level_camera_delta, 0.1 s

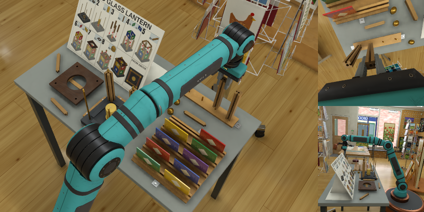R 274 1003 785, 0 100 0, -77 0 63, 21. Camera 1172, 3 83 56, 100 -4 0

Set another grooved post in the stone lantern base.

R494440498500503500479
